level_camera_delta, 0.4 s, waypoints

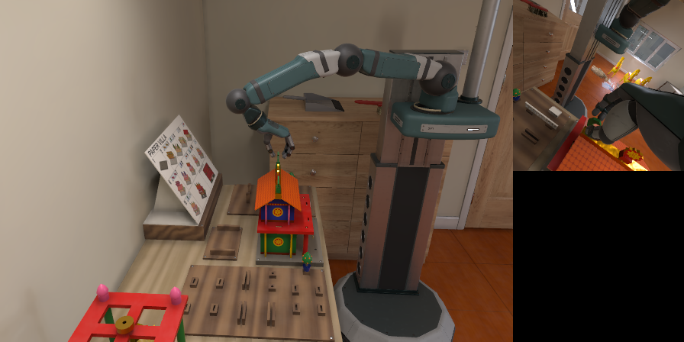R 70 469 1162, 7 98 19, 100 -7 -1, 22, tips 15 29 124, 21 65 125, 4 66 125. Base. Camera 745, 0 42 91, 100 1 0

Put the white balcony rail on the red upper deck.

R504470506500501501501t500499500i500500500m500500500
